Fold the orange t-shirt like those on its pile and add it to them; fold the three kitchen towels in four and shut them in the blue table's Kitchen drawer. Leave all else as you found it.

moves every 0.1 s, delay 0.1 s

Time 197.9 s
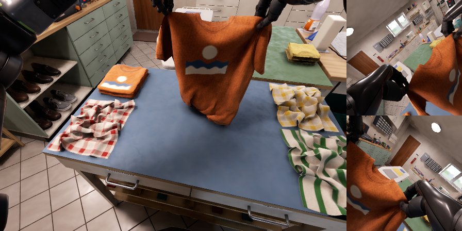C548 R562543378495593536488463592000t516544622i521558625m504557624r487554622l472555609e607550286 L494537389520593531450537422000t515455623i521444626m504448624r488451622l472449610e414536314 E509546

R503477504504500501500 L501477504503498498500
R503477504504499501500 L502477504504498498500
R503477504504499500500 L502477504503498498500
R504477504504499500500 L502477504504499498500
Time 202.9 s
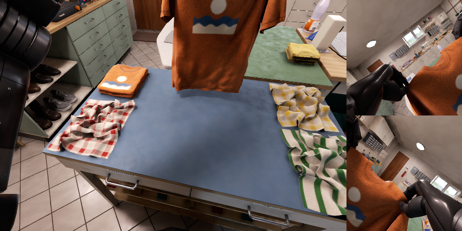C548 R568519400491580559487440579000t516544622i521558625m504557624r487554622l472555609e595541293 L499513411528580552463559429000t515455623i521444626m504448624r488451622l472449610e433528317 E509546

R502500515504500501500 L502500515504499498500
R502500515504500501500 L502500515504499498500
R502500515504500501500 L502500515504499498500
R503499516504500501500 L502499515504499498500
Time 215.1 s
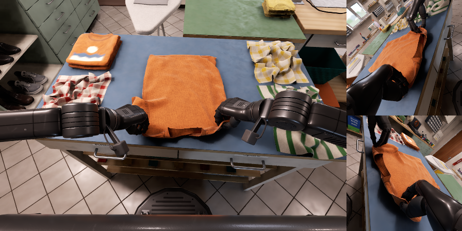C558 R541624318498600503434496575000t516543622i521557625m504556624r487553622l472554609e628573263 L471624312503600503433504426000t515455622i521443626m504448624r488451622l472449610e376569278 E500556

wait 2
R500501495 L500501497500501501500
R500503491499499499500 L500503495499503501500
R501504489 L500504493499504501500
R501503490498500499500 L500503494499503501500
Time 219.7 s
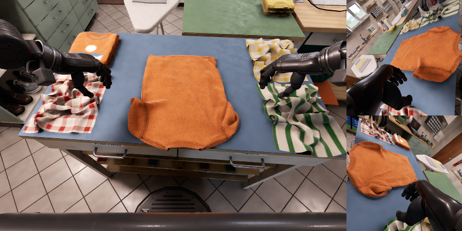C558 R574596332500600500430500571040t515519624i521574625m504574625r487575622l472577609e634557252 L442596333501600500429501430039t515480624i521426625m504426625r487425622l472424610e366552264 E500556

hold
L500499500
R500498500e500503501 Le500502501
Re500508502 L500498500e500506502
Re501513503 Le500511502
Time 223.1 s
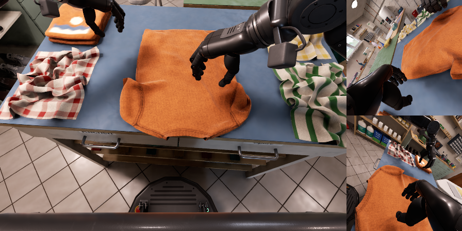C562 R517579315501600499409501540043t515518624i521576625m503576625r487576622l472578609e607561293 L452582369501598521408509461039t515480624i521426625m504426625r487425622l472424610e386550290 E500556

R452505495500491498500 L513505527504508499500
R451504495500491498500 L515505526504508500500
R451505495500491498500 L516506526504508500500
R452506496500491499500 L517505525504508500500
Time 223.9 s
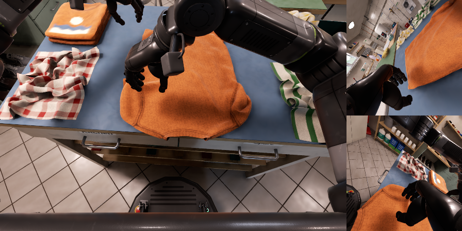C562 R480584313507600499402507517043t515518624i521576625m503576625r487576622l472578609e572562310 L464587389509595529402514483039t515480624i521426625m504426625r487425622l472424610e408554304 E500556

R468508497500491498500 L514507516504508500500
R474508497500491499500 L512508513504508499500
R479509497500491499500 L511509511504508499500
R485509498e485501501 L508510509
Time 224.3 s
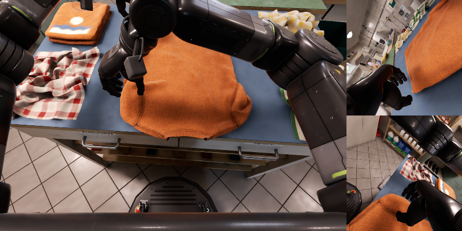C562 R468588312510599500401510504043t515518624i521576625m503576625r487576622l472578609e560562311 L469590396513594533401516495039t515480624i521426625m504426625r487425622l472424610e419556309 E500556

R489511498500498500500 L508510507
R492513498 L506511506
R493515497 L506513505
R495516498 L505515503
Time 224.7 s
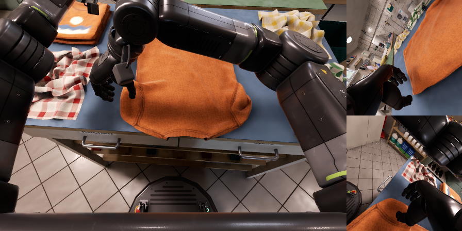C562 R463592311511599500401511500043t515518624i521576625m503576625r487576622l472578609e556564311 L471595399514593534401516498039t515480624i521426625m504426625r487425622l472424610e427556310 E500556

R497516499 L505515501
R499510499 L503509500
hold
hold
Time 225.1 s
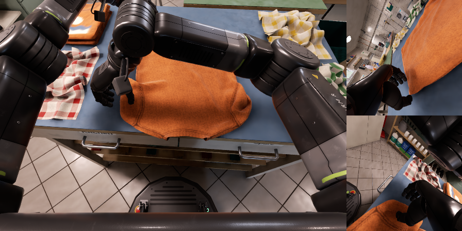C562 R462598311510599500401510500043t515518624i521576625m503576625r487576622l472578609e556566311 L473600400514593534401516498039t515480624i521426625m504426625r487425622l472424610e430558311 E500556

hold
hold
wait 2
L502498497
R502498498 L502498496
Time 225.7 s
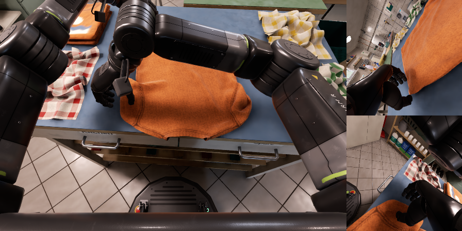C562 R462598311510599500401510501043t515518624i521576625m503576625r487576622l472578609e556566311 L473600400514593534401516498039t515480624i521426625m504426625r487425622l472424610e430558311 E500556

hold
hold
hold
R500505500 L501503499500500501500
R500511500 L501507499501500502500i500499500m500499500l500499500
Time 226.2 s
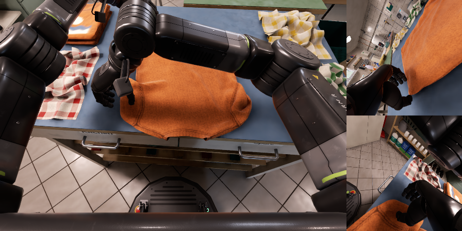C562 R462598311510599500401510501043t515518624i521576625m503576625r487576622l472578609e556566311 L473600400514593534401516498039t515480624i521426625m504426625r487425622l472424610e429558311 E500556

R501515500500500501500 L501509498
R501513500 L501508498501499502500
R501511499500500502500 L500507498
R500509499 L501507498501499502500t500501500r500499500
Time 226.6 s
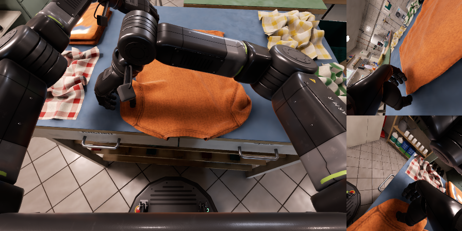C562 R462603311509600500400509501043t515518624i521576625m503576625r487576622l472578609e557570310 L473604400511593535401513497040t515481624i521425625m504425625r487425622l472423610e429560310 E500556

R501507499 L500505498501499502500
R500506499500500501500 L501504498500499503500
R501503499
R501502500500500501500i500501500 L501502499500500502500
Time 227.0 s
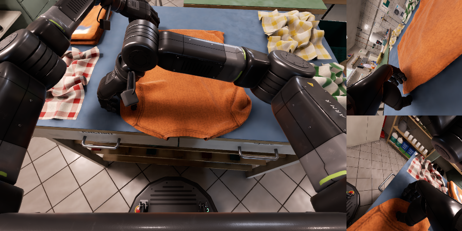C562 R462606312508600500400508501042t515518624i521575625m504576625r487576622l472578609e558572309 L473606400508593535401510496040t514480624i521425625m504425625r487424622l472423610e428561310 E500556

Rm501501500
Rm501500500r500498500l500498500 Lt501500500i500501500m500501500r500502500l500501500
Rt500505500i500499500m500499500r500494500l500494500 Lt501496500i500502500r500506500l500505500
R502502500500500500500t501509499i500497500m500498500 L501502499500499500500t501492499i500504499m500502499
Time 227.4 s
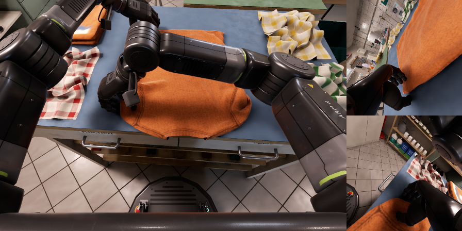C562 R462606312507600500400507500043t515518624i521575625m504576625r487575622l472577609e558573309 L473606400507593536400509496040t514480624i521425625m504425625r487425622l472423610e428561311 E500556

Rt501511499i500495500m500497500 Lt501489498i500505499m500503499l500504500
R503501500t500506499i500496500r500498500l500498500 Lt501493499i500503500r500502500l500503500
R504501499t500506499i500494500m500497500r500498500l500497500 L503501499t502493499i500503500m500503500r500502500
R505501499t500502500m500497500r500497500l500497500 L503500499500500501500t502495500i500504500m500503500r500502500l500502500
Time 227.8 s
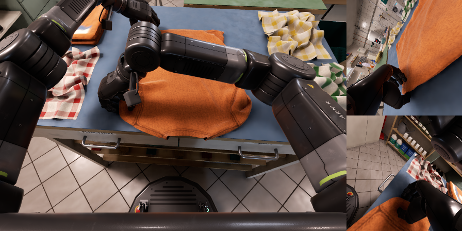C562 R462606312506600499400506500030t516528623i521573625m504573625r487570622l472572609e559573309 L473606400507593536401509495028t514472623i521429625m504428624r487431622l472429610e428561310 E500556

R505501499t500505499i500494499m500496499r500497500l500497500 L503500499t501495500i500504500m500503500r500503500l500502500
R505501500t500506499i500494499m500496499r500497500l500497500 L503500499t501496500i500504500m500503500r500503500l500503500
R505501500r500497500l500497500 L503500499t500496499i500504500m500503500r500503500l500504500
R505500499501500500500t500504499i500497500m500498500 L503500499t500496499i500504500m500503500r500503500l501504500
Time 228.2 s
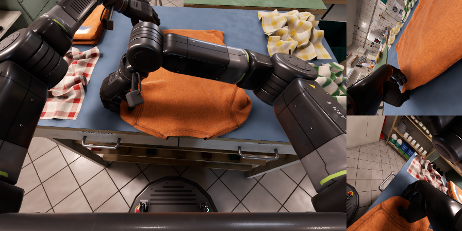C562 R463607312506600500400506500019t516533622i521566624m504568624r487566622l472568609e560573309 L474606400506593536400508495018t516466623i521434624m504432624r487434622l472432610e429561311 E500556

R505500499t500503499i500497500m500498500r500497500l500498500 L503500499i500504500m500503500r500503500
R504500499m500498501l500498500 L503500499500500501500t500497500m500503500r500503500l500502500
R504500499t500502500i500497500m500498500r500498500l500498500 L503500499i500503500m500503500r500503500l500502500
R505500499t500502500m500498500r500498500l500498500 L503501499t500497500l500503500
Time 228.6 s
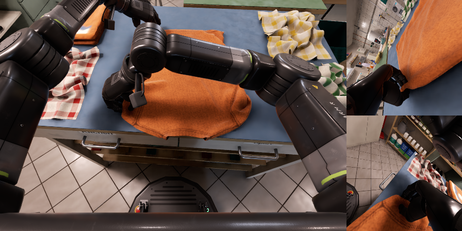C562 R464607312506600500400506500013t516537621i521563624m504566625r487563622l472566609e561573309 L475606400506593536400508495011t516462622i521438624m504436624r487438622l472435610e430561311 E500556

R505500500t500502500i500498500m500498500l501498500 L504501499500500501500t500497499i500503499m500503499r500503500l500503500
R505500500t500502500i500497500m500497500r500498500l501498500 Lt500497499i500503499l500503500
R504500499t500502500r500498500l500498500 L503500499t500497499m500502500r500502500
R504499499500500501500t500502500m500498500r500498500l500498500 L503500499
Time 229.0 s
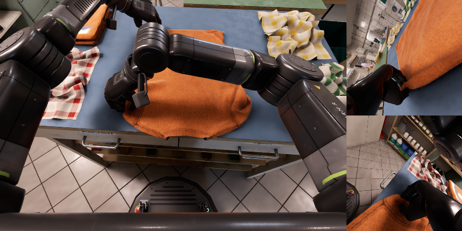C562 R466607312506600500400506500008t516539622i521561624m504563624r487561622l473563609e563573309 L476606400505593536400507495005t516460622i521441624m504439624r487441622l472439610e430560311 E500556

R504499499t500503500i500497500m500498500r500498500l500498500 L503500498500500501500
Rm500498500r500498500l500498500 L503500498m500501500r500501500l500501500
R503499499t500503499i500497499m500498499r500498500l500498500
Rt500503499i500497499m500497499r500497500l500497500 L502500499
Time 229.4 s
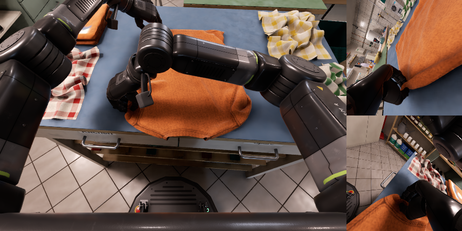C562 R467607312505600500400505500004t516541622i521559625m504561625r487559622l472561609e564574308 L477606400504593536400507495004t515460622i521442623m504440624r487442622l472440610e431560311 E500556

R502499499t500503499m500497500 L502500499500499501500t501497500i500501501m500501500
hold
Li500501500r500501500l500501500
Rt500504499i499497499r500499500l500499500 Lt500496499i500502500m500502500r500502500l500502500
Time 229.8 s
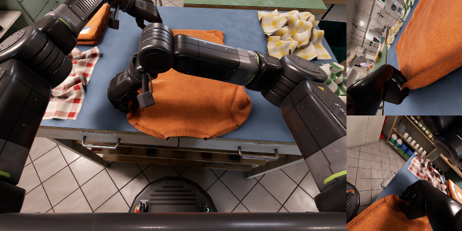C562 R467607312505600500400505500002t516541622i521558624m504559625r487556622l472558609e565574308 L477606400503593536400506494003t516460622i521443624m504441624r487443622l472441610e431560311 E500556

Lt500495499
Lr500502500
Rm500498499 Li500503499m500502499r500502500l500502500
Lt501494498m500502500
Ri500496499
hold
Li500504499r500501500
Rr500499500l500499500
Ll500501500
R501497499500500501500 L501499498501500501500
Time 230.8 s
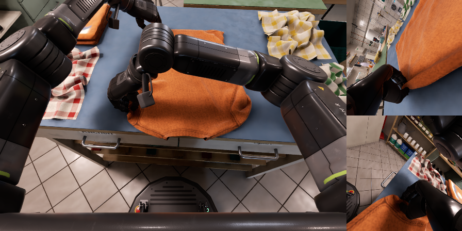C562 R467607312505600500400505500001t516541622i521558624m504558624r487555622l472557609e565574308 L477606401503593536400506494001t516459623i521443624m504444624r487446622l472444610e431560311 E500556

R502493499500500502500 L501497498
R502489500500500503500 L502494498501499502500
R502486499500500503500 L502492498501499502500t500497499i500502500e497492500
R502486499500500503500 L503490498502499503500t499500500i500501500m500499500e496492500
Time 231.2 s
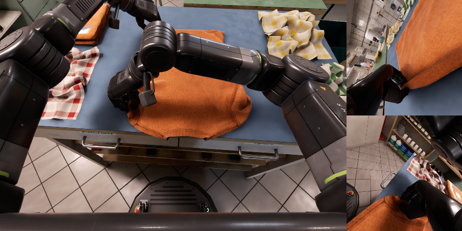C562 R468604312503600500400503500001t516541622i521558624m504558624r487555622l472556609e566573308 L477605400501593537400504494001t516459623i521443625m504444624r487447622l472445610e429559311 E500556

R503487498500500503500 L501490498e497493500
R502487499500500503500 L502491498501499502500
R502487500500500504500 L501491498501499502500t500499500m500501500
R501489499 L502492498501499502500
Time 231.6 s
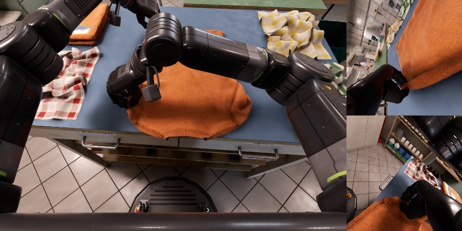C562 R468599312499600500400499500001t516541622i521558624m504558624r487555622l472556609e568572308 L478602400498592538400501492002t515460623i521443625m504443625r487447622l472445610e427557311 E500556

hold
L501498498501500501500r500501500
hold
Ll500501500
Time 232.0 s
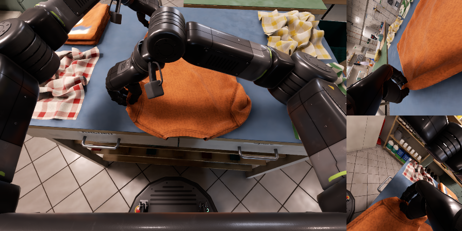C562 R468597312497600500400497500001t516541622i521558624m504558624r487555622l472556609e568572308 L478601400496592539400500492001t515460623i521443625m504444625r487447622l472445610e426556310 E500556

R501499499
hold
L500498499
hold
Li500502500
